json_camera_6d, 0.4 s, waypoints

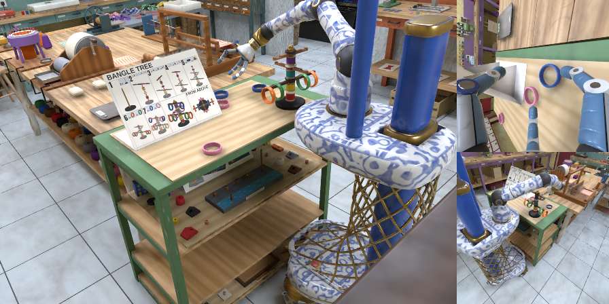R 1 -383 1777, -71 69 14, 67 62 42, 100, tips 0 -58 147, 51 29 147, -50 29 147. Base. Camera 1560, -7 -86 -51
{"arm": {"position": [0.001, -0.383, 1.777], "rotation": [-0.198, -0.390, 0.899, 0.670, 0.615, 0.415], "gripper": 0.100, "thumb": [0.000, -0.058, 0.147], "index": [0.051, 0.029, 0.147], "middle": [-0.050, 0.029, 0.147]}, "base": [0.000, 0.000, 0.000]}

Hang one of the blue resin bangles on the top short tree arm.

{"arm": {"position": [-0.051, -0.336, 1.779], "rotation": [-0.247, -0.473, 0.846, 0.606, 0.606, 0.516], "gripper": 0.100, "thumb": [0.000, -0.058, 0.146], "index": [0.051, 0.030, 0.147], "middle": [-0.050, 0.029, 0.147]}, "base": [0.000, 0.000, 0.000]}
